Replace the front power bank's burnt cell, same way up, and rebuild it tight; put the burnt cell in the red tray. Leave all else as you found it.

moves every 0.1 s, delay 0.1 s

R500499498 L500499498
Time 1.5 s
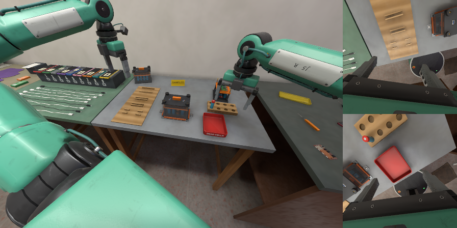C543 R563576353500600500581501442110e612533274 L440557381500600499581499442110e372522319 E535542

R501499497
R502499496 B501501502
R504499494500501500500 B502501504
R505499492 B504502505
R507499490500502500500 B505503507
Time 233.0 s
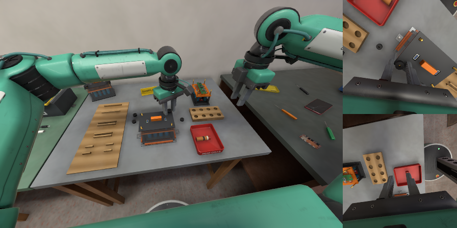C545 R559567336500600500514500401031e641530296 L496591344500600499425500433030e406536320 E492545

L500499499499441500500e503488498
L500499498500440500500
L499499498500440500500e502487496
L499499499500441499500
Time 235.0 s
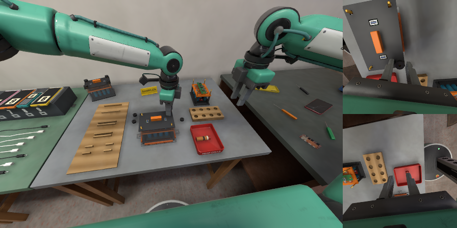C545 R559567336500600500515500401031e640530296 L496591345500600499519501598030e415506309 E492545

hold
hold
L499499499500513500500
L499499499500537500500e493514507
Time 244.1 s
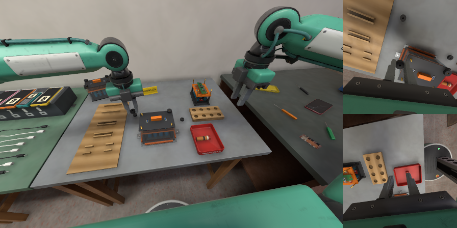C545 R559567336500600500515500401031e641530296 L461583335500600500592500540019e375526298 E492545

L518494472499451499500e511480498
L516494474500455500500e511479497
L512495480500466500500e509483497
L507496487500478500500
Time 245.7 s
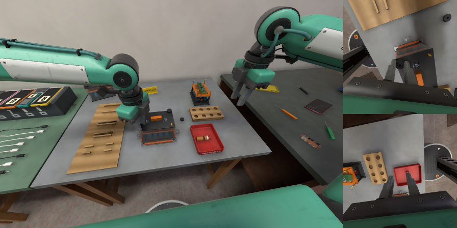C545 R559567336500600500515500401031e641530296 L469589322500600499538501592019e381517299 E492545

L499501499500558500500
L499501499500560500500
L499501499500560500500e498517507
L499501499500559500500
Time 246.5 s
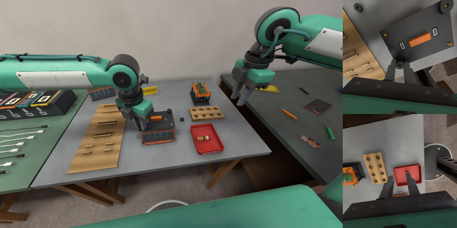C545 R559567336500600500515500401031e641530296 L470589322500600499584500446019e378530303 E492545

L499501500501559500500e500514504
L499501500501561500500
L499501500501560500500
L499501500501561500500e500512503
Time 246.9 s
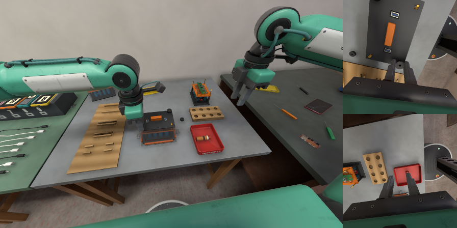C545 R559567336500600500515500401031e641530296 L470589322500600499510499401019e378536305 E492545

L499501500501560500500
L499501500501560500500
L499501500501560500500
L499501500501560500500e501513503
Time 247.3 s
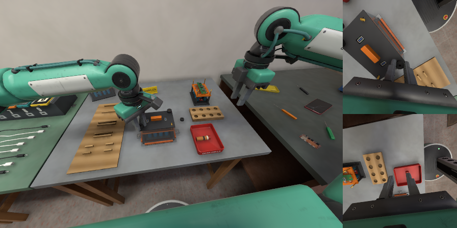C545 R559567336500600500515500401031e641530296 L470589322500600499429500430019e378542307 E492545

L499501500501561500500
L499501500501560500500e500511502
L499501500501560500500
L499501500501560500500
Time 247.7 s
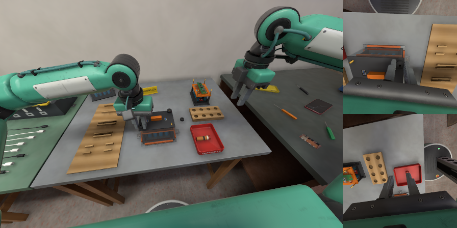C545 R559567336500600500515500401031e641530296 L470589322500600499401500512019e379547308 E492545

L499501500501560500500e501511502
L499501500501556500500
L499501500501535500500
hold
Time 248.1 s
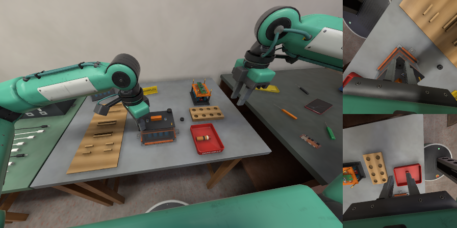C545 R559566336500600500515500401031e641530296 L470589322500600499442501581019e379551309 E492545

hold
L499501500500501500500
hold
hold
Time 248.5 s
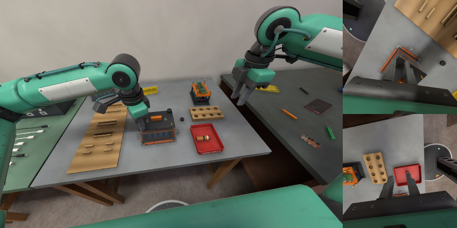C545 R559566336500600500515500401031e641530296 L470589322500600499446501584019e379552309 E492545

L499501499501500500510
hold
hold
L499499499
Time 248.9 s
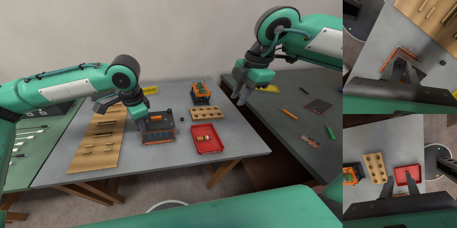C545 R559566336500600500515500401031e641530296 L470590322500600499446500584029e379552309 E492545

L499499499500496499500
L499499499500475499500
L499499499500453500500e498491498
L500499499500442500500
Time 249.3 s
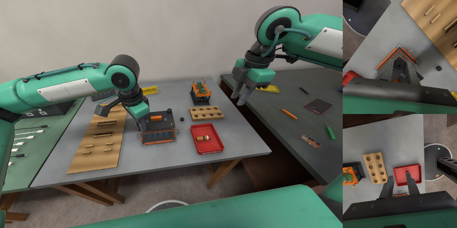C545 R559566336500600500515500401031e641530296 L470590322501600499426501567029e379552309 E492545

L500499499500441500500
L499499499500440500500e500489498
L499499499500441500500
L500499498500440499500e499489497
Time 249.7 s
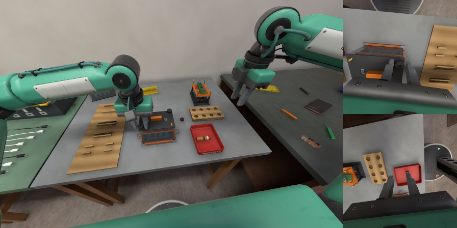C545 R559567336500600500515500401031e641530296 L470590322500600500401500485029e379547308 E492545

L500500499500441499500
L499500499500441500500
L499499499500440500500e500487497
L500499499500440500500
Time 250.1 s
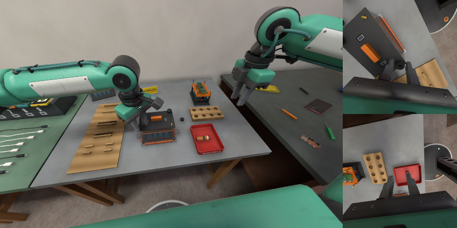C545 R559567336500600500515500401031e641530296 L470590322500600500450500413029e378542307 E492545

L500499499500441500500
L499500499500441500500e500488497
L499499499500441499500
L499499499500441499500e500488496
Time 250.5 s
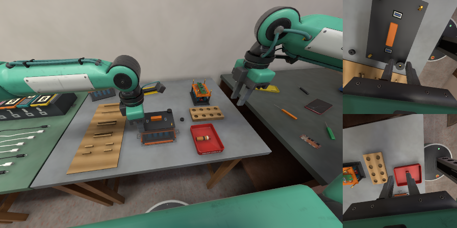C545 R559567336500600500515500401031e641530296 L470590322500600500537500407029e378536305 E492545

L499499499500440500500
L499499499500440500500e502485496
L500500498500440500500
L500499498500440500500
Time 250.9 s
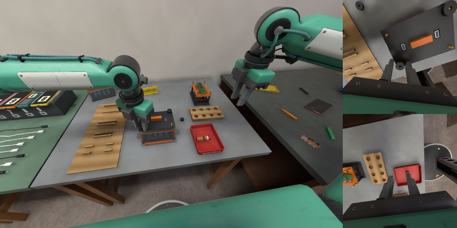C545 R559567336500600500515500401031e641530296 L470590322499600500595500470029e379530304 E492545

L499499499500440499500e502486495
L499499499500440499500
L499499499500440500500
L500500498500440500500e504483494
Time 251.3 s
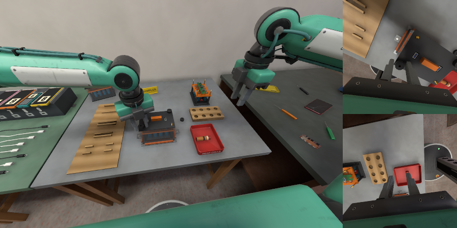C545 R559567336500600500515500401031e641530296 L470590322500600499583501556029e380524301 E492545

L499500499501444500471
L499499499501465500500
L500499499500488499500
hold
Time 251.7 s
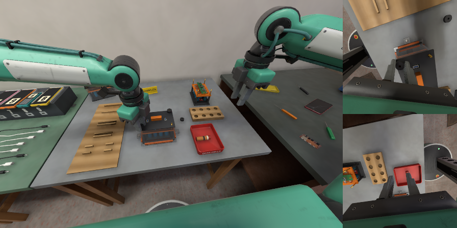C545 R559566336500600500515500401031e641530296 L469590322500600499532501595021e381518299 E492545

L500499499500504500500
L500499499500525500500
L500499499500548500500e496513505
L499499499500558500500
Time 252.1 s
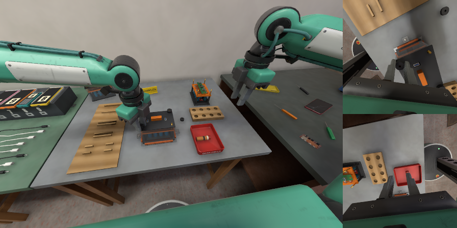C545 R559567336500600500515500401031e641530296 L470590322500600499546501589020e381519300 E492545

L499499499500560500500
L499499499500559500500e497517506
L499499499500560500500
L499499499500560500500
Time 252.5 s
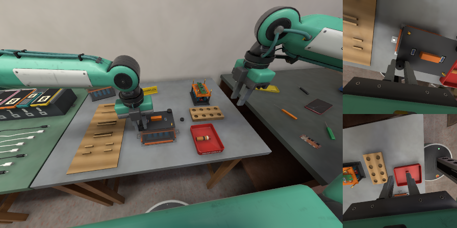C545 R559567336500600500515500401031e641530296 L470590322500600499598500522020e379526302 E492545

L499499499500560500500e499513504
L499499499501559500500
L499499499501560500500
L499499499500560500500
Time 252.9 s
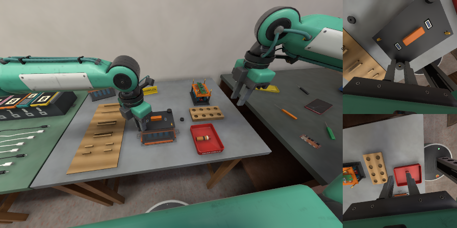C545 R559567336500600500515500401031e641530296 L470590322500600500578500437020e378532304 E492545

L499499499500560501500e500512504
L499499499501560500500
L499499500501559500500
L499499500501559500500e500511503
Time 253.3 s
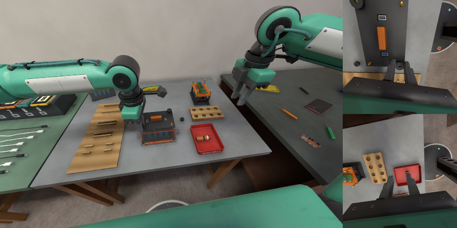C545 R559566336500600500515500401031e641530296 L470590322500600499487499401020e378538306 E492545

L499499500501560500500
L499499500501560500500
L499499500501560500500e500510502
L499499500501559500500
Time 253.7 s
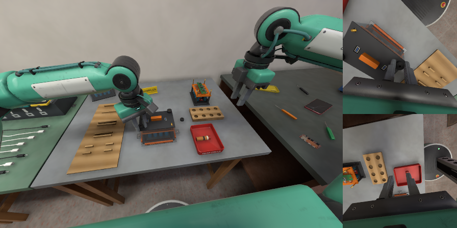C545 R559567336500600500515500401031e641530296 L470590322500600499415500448020e378544307 E492545

L499499500501560500500
L499499500501560500500
L499499500501560500500e501510502
L499499500501560500500
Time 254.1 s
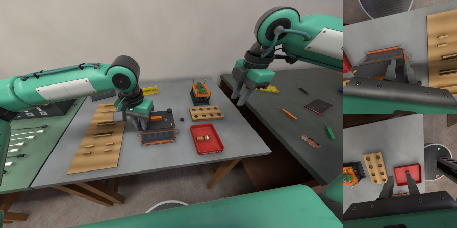C545 R559567336500600500515500401031e641530296 L470590322501600499406501535020e379549308 E492545

L499499500501555500500
L499499500501535500500
hold
hold
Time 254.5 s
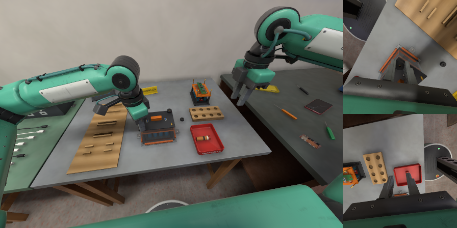C545 R559567336500600500515500401031e641530296 L470590322501600499446501584020e379553309 E492545

hold
L500499500501500500510
L500499500501500500509
hold
hold
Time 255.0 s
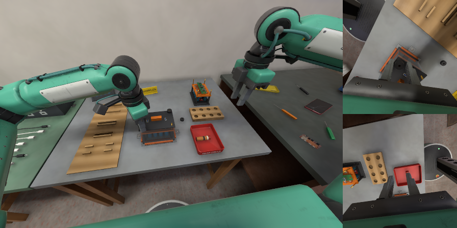C545 R559567336500600500515500401031e641530296 L470590322501600499446501584029e379553309 E492545

L499499498500486500500e500495499
L499499498500462500500
L499499498500447500500
L499500499500442500500e500489498
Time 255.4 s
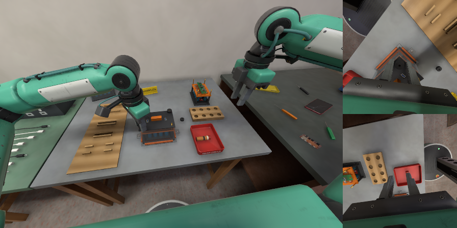C545 R559567336500600500515500401031e641530296 L470590322500600499426501567029e379551309 E492545

L500500499500440499500
L499499499500440499500
L499499499500441500500e500489498
L499499499500440500500
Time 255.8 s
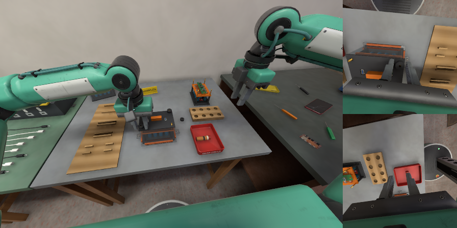C545 R559567336500600500515500401031e641530296 L470590322501600500401501485029e378547308 E492545

L500499499500440500500e500489498
L500499499500441499500
L499499499500441500500e500487497
L499500499500441500500
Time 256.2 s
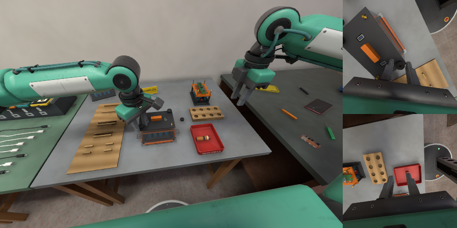C545 R559567336500600500515500401031e641530296 L470590322500600500450500413029e378542307 E492545

L499499499500440500500
L500499498500441499500e499487496
L499499499500441499500
L499499499500440500500
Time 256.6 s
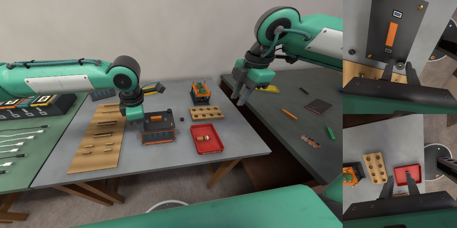C545 R559567336500600500515500401031e641530296 L470590322500600500526500403029e378536305 E492545

L499499499500440500500e502487497
L500499499500441499500
L500499498500440499500e501486495
L499499499500441500500
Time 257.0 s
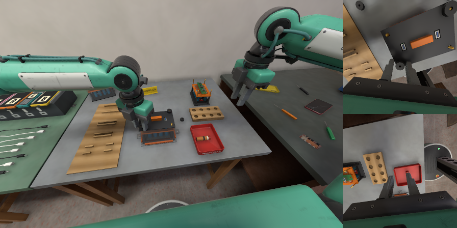C545 R559567336500600500515500401031e641530296 L470590322500600500596500471029e379530303 E492545

L499499499500440500500
L500499499500441499500e502485495
L499499498500440499500
L499499498500440500500
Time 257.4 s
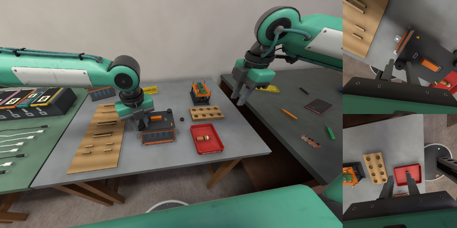C545 R559567336500600500515500401031e641530296 L470590322500600499582501557029e380523301 E492545

L500500499500454500471e504488496
L500499500500478500500
L500499499
hold
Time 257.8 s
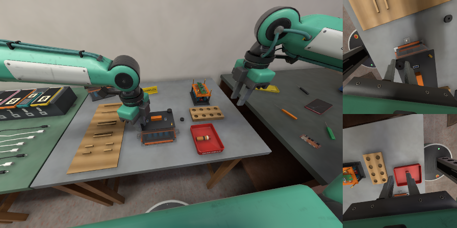C545 R559567336500600500514500401031e641530296 L470590322500600499533501594021e381518299 E492545

L500499499500513500500
L500499499500537500500
L500499499500554500500e496516506
L499499499500559500500
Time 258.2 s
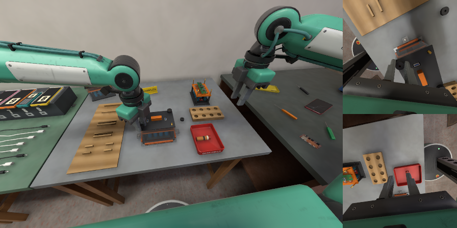C545 R559566336500600500515500401031e641530296 L470590322500600499554501584021e381520300 E492545

L499499499500560500500e497516506
L499499499500560500500
L499499499500559500500
L499499499500559500500e498515504
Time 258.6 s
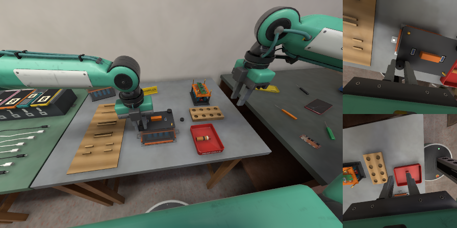C545 R559567336500600500515500401031e641530296 L470590322500600499600500510021e379528303 E492545

L499499499500560500500
L499499499500560500500
L499499499500559500500e499513504
L499499499501560500500
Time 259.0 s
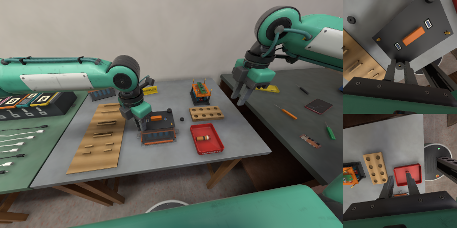C545 R559566336500600500515500401031e641530296 L470590322500600499570500428021e378534304 E492545

L499499499501560500500
L499499500500559500500e500512503
L499499500501559500500
L499499499501559500500
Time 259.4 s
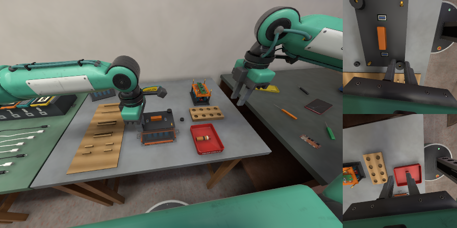C545 R559567336500600500514500401031e641530296 L470590322500600499487499401021e378539306 E492545

L499499500501560500500e501511503
L499499500501560500500
L499499500501560500500
L499499500501559500500e500510502
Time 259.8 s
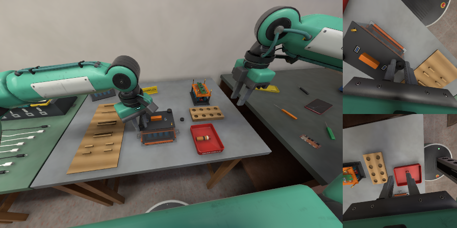C545 R559567336500600500515500401031e641530296 L470590322500600499414500448021e378545307 E492545

L499499500501560500500
L499500500501560500500
L499500499501560500500e501510502
L499499500501560500500
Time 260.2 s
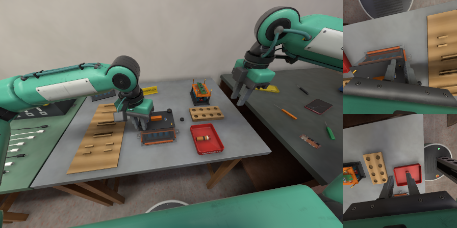C545 R559567336500600500515500401031e641530296 L470590322500600499406501534021e379550308 E492545

L499499500500546500500
L499499500501523500500
hold
hold
